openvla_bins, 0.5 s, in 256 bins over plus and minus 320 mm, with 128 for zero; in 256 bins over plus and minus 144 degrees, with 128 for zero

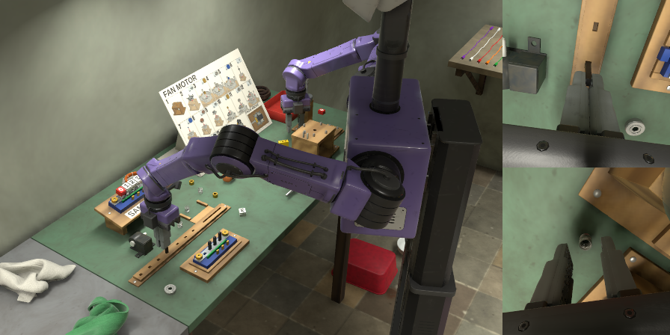R 153 -141 2113, 1 83 55, 98 -11 14, 32. L -233 197 1586, 1 83 55, 82 31 -48, 5. Base. Camera 1916, -1 -83 -55

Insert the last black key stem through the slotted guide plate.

128 128 128 128 128 128 87 149 114 112 128 128 128 0 128 128 128
